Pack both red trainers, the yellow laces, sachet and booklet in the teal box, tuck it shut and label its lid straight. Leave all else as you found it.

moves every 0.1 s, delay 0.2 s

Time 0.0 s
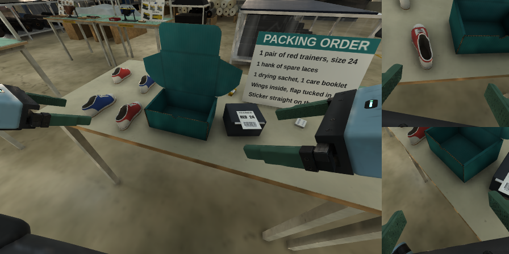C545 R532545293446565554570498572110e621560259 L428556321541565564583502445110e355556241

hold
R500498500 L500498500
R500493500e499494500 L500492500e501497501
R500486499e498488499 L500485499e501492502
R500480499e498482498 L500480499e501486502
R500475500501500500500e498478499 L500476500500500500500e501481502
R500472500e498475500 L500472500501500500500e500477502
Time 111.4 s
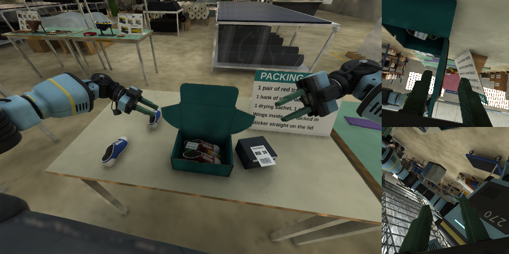C545 R562562328410531471543568441037e621545267 L465593366587547487515501599036e390553301

R504527521478520496500
R504529522479520496500
R503529523480520494500
R502528523481519492500
R501527522481519492500
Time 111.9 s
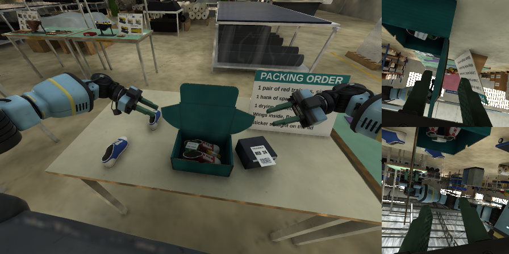C545 R565577339405530493517533407037e622549267 L465593366587547487515501599036e390553301

R501524519484517492500
R501520516487513492500
R501515512491510494500
R500510508494507496500
hold
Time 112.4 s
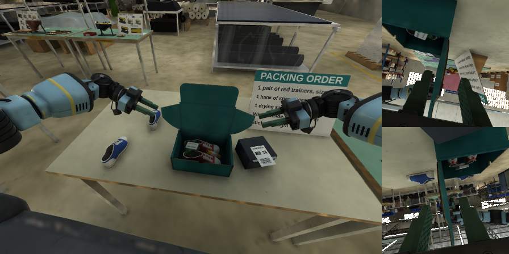C545 R565590350411544510491503400037e620549269 L465593366587547487515500599036e390553301

R500501501
hold
hold
R492501498500501500500 L507504499
R484504498500502500500 L514508497
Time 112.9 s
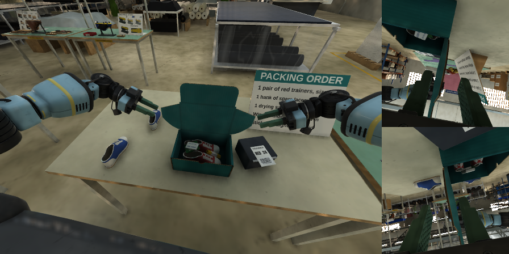C545 R565592351412547512486499401037e619549269 L465593366587547487515501599036e390553301

R478509500 L520510496
R476512502 L523512496500499500500
R478511503 L521512497
R482510503e492501507 L517509497
R485508503 L515507498
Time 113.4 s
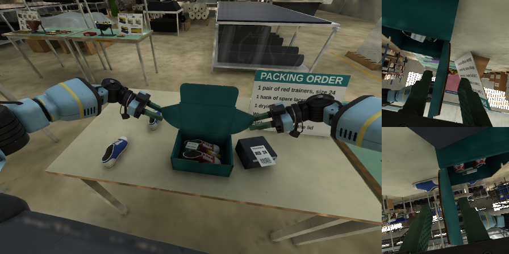C545 R555596351413547513484499401037e618550270 L474598364587547487514501599036e393555303

R487506502 L512506498
R493505501 L506504499
R498502500
hold
R500499500500500500463 L501500500500500500464
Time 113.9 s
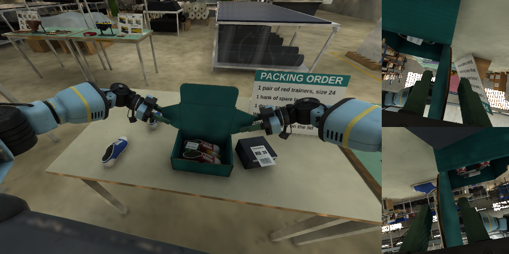C545 R549600352413547514484499401037e615551273 L480601363587547488514500599036e395557304

hold
L500500500
hold
hold
hold
hold
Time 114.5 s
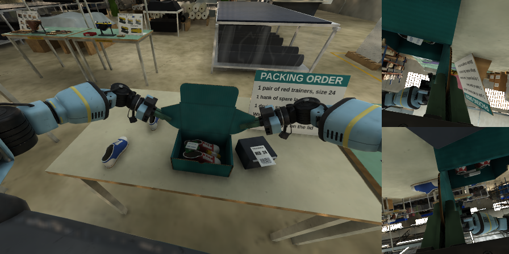C545 R549599352413547514484499401002e615551273 L480601363587547488514500599003e395557304

hold
R500500498500505500500 L500499498500495500500
R499500497500510499500 L500499497500490500500
R498500495500516499500 L500500495500484500500
R498500494500521499500 L500500493500479501500
R496500492500525499500 L501500491500475501500
R495500492500526499500 L502501491499473501500
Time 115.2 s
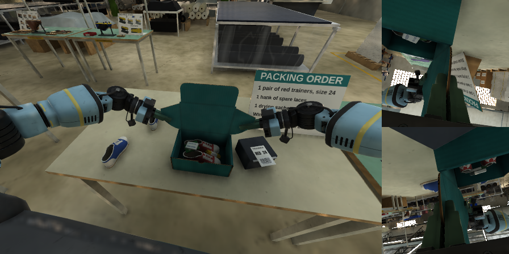C545 R549599351416547526470499405002e621549268 L480601362588547501499500600002e389556300

R496500494500522500500 L502501493499477501500
R496500497500517500500 L503501495499484500500
R497499499500514500500 L504501497499487500500
R497499498501513500500 L504501497499487500500
R495499499501517500500 L505500496499484500500e526457514
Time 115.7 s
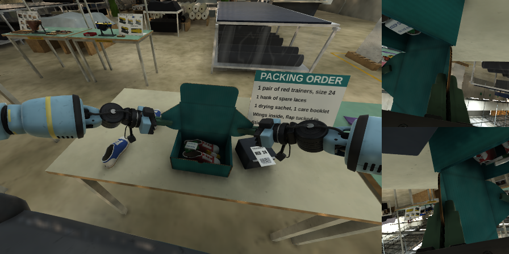C545 R547599348434547559433499426002e626539261 L481601358580547538458500591002e380544294

R493499498501522500500e487489513 L506500495499478500500e532464515
R491499498501525500500e488504515 L506501495500474500500e530481516
R491502497501527500500e487520518 L506503495500472500500e525502517
R491500498503528500500e479520524 L506502496501472499500e522518517
R492502498504527500500e470518528 L506504496503474499500e521529519
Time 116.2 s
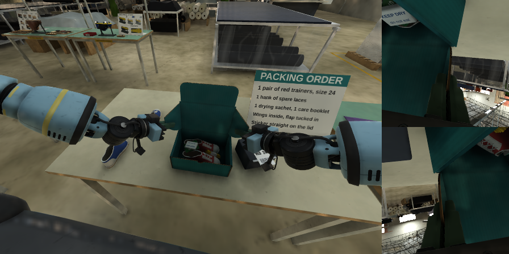C545 R544599345462547579410500457002e620532267 L483600355560546565427499568002e395524301

R493501498506524500500e467517527 L504504496504476498500e523535517
R494502497508521500500e468520523 L503504496506479498500e522540515
R496503496510519500500e470523520 L502504496508481498500e522542511
R497503496511516500500 L501505496509484497500
R498503496512512499500 L500505497510487497500
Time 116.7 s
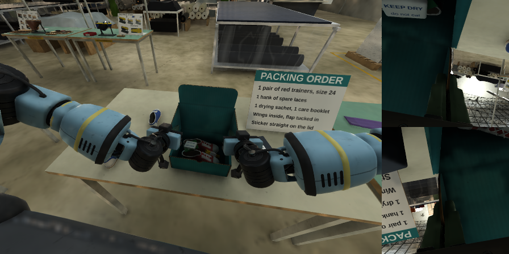C545 R539600344503540591400501503002e605542280 L487601352525539589404499527002e408539310

R499504496513508499500 L499506496511491497500
R501504496513504499500 L498505497511495498500
R502504496511501498500e491510503 L497505498510498499500e504519499
R503504497510500497500e494509501 L496505498509500500500e496522497
R504504497509498497500e502514497 L495505499508503501500e490520495
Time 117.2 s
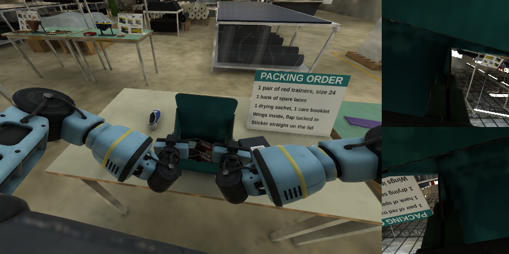C545 R537602341519521596402498520002e594554286 L488604349510520597401502510002e418553313

R504504497508496496500e508516494 L495504500507504501500e488517494
R504503498506497497500e508514494 L496503500506502501500e490513495
R504502499505499498500e506510495 L497502501504501501500e494509496
R504501499503500499500
hold
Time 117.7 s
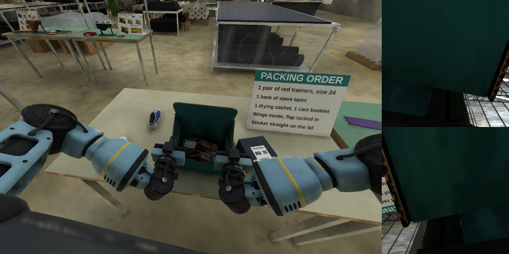C545 R537604340512506599401501512002e596559284 L487606347517505598402500518002e414562311

hold
L498500502500498501518
hold
hold
L500500500
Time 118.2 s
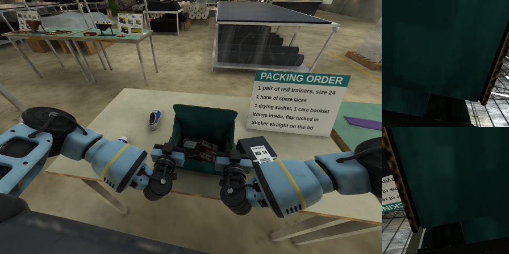C545 R538605339512504599401502512002e597560284 L487606348518503598402499518011e413563310

hold
L499500492e496506498
L497499481e492514494
L495499469e487524489
L493498461e484532484
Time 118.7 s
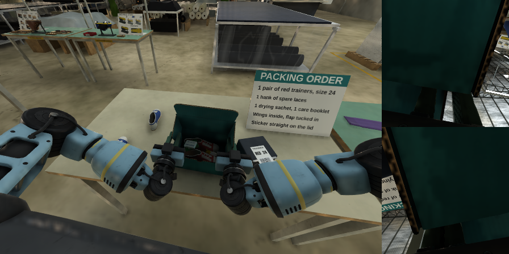C545 R538605339513504599401502513002e596560284 L486606346517503598402498517020e412564310

L490491465498500501500e479525482
L488479478494501503505e476506486
L486468496491501505500e474481494
L485462512488501506503e472463498
L486459521486502507500e470452497
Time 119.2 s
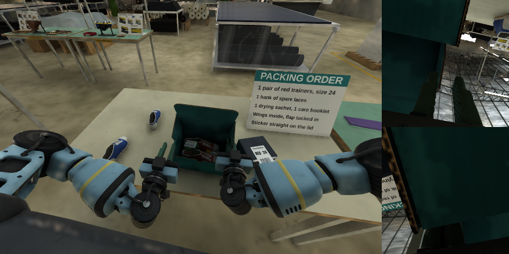C545 R538605340513504599401502513002e597560284 L482601330517509598402497518025e402575303

L486459524485503509505e471450493
L486460525484504510500e472452488
L486462527483505510506e479455486
L487465530482506512500e485459488
L490468532481508514507e494464493
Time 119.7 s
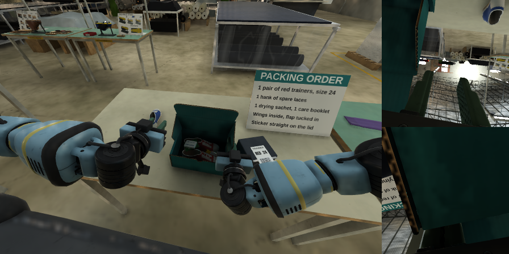C545 R538605340513504599401502513002e596561284 L474580341518536591404487524033e387551299

L496474534481512514500e504469499
L503483534481515514507e513477507
L511493531483519513500
L520503525486523511507
L527510518488525508500
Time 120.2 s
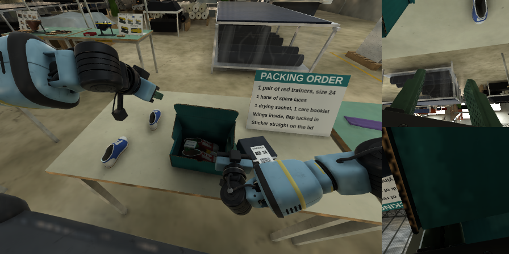C545 R538604339513504599401502513002e597560284 L470564359519569570415476547053e386533297

L531514510488526505503
L534514502488527502500
L534513495488526500500
L534510490488526499500
L533507486487526498500
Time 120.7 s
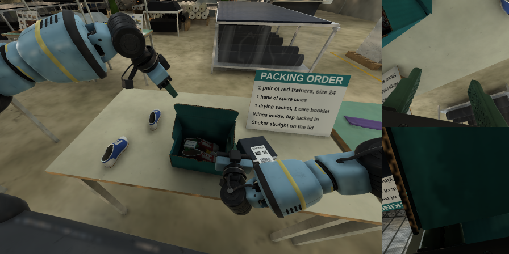C545 R538604339513504599401502513002e596560284 L485568367534586537450483585063e400533306

L530503483486525498500e533505511
L527500481486524498500e534503509
L522497481487520498500
L518497483488517499500
L513497487491513500500
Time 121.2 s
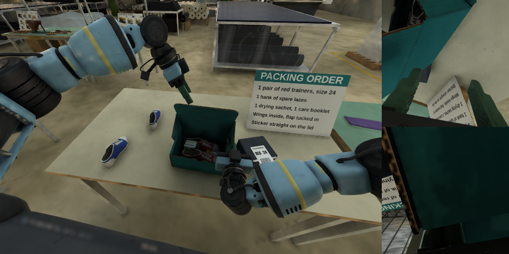C545 R538605339513504599401502513002e596560284 L502571359545589495495508600063e418537313

L509498491494509500500
L505498495497505500500
L502499498
hold
hold
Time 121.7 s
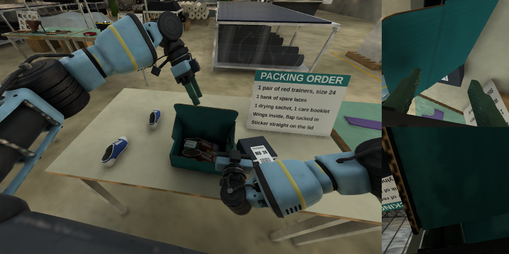C545 R538605339513504599401502513002e596560284 L508570353542586471517523596063e431538315

L501504490500501500500
L501508480
L499514476
L497520477e478509497
L497528483
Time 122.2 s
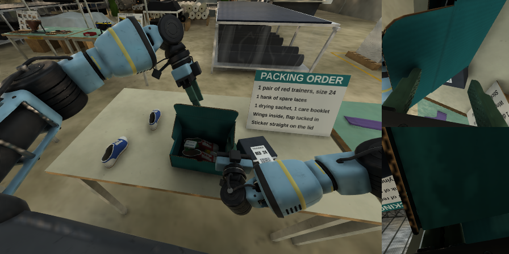C545 R538605339513504599401502512002e596560284 L509572349542586471518523596063e428539315

L498532490
L500531498501501500500
L501526503504500500491
L501519505508500499500
L501512505512500498484
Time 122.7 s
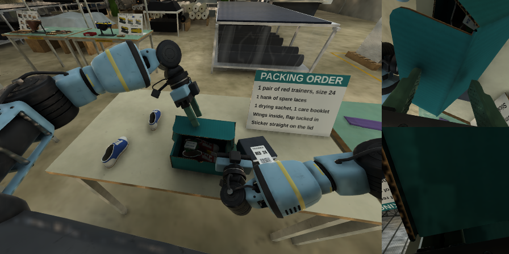C545 R538605339512503599401502512002e596561284 L508584342542586471519523595064e421546314

L500510505515500498500
L500509504516500498493e485498496
L500507505513500498495e488498497
L500506504509500498500e492500498
hold
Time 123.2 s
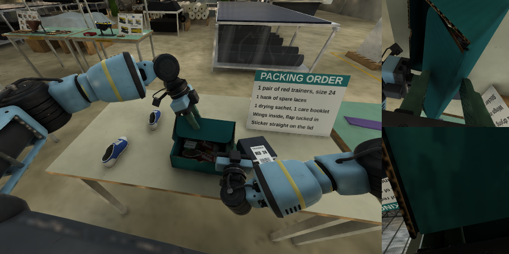C545 R538605340513504599401502512002e596561284 L508590344546588491519501598039e415547313

L500502502502500500500
L500502501501500500497
L500502501501500500509
L500502501500500501490
hold
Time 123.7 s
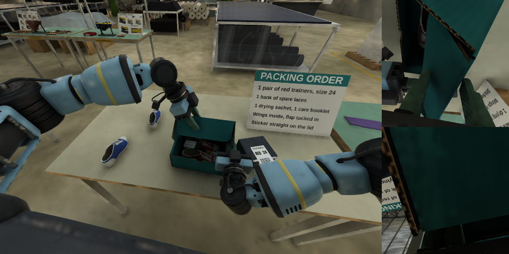C545 R538605340513505599401502513002e596560284 L508590345548588498519492598040e412547312

L500502500500500500507
hold
hold
R499499500
hold
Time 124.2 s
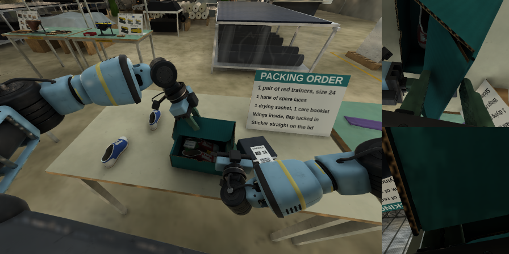C545 R538605340513505599401502513002e596560284 L508590345548588498519492598040e412547312

R499499500501500500512
hold
L500502500
hold
R500501498
R499500489e504508496
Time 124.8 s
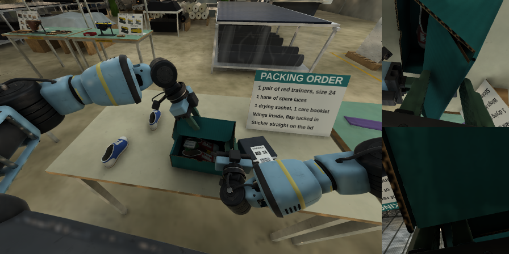C545 R538604340513504599401502513014e596561284 L508591345548588498519492598040e412547312

R498500478e508517492
R496500467e511527487
R496499460500500500503e512534483
R501498464498499498500e516528480
R510498473494499494506e522518478
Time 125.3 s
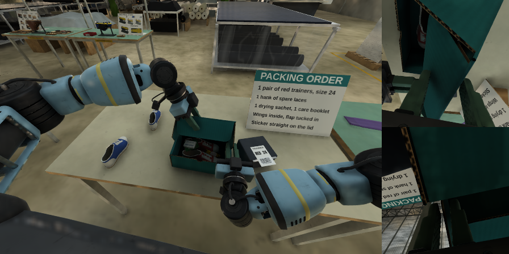C545 R537605331513504599401502513014e599568280 L508591345548588498519491598040e412547312

R523498491489497489500e535500475
R534499507484496484509e542479476
R539498519482495482500e540461480
R537498523480494483504e533454482
R531498521482494486500e524460485
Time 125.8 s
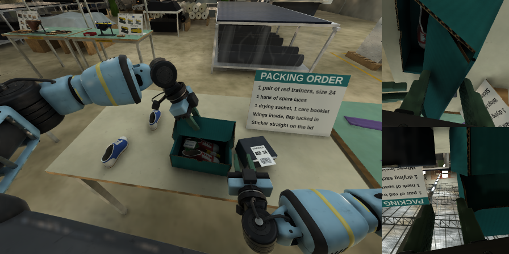C545 R546603321510518598402519507032e614572268 L508591345548588498519491598040e412547312

R525498519485495489500e516467489
R518500514488497492500
R512498510492498495500
R506500505496499497500
R502500502
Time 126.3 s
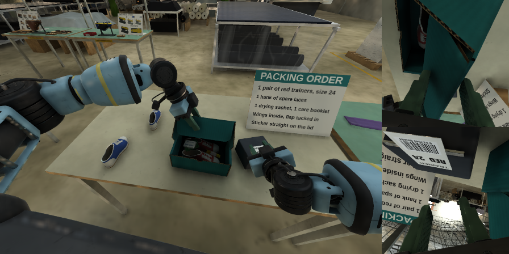C545 R561603331509544589410543488036e626552261 L508591345548588498519492598040e412547312

hold
hold
L500504497504500500500
L499507494509500499500
L498510491512500498500
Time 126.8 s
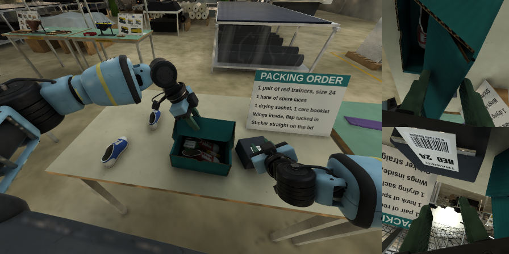C545 R563602333509547588412545486036e627551261 L508591345548588499519491598040e412547312

L498512490514500497500
L497514490515500497500
L497514490515500497500
L498515491515500498500
L498516492515499498503
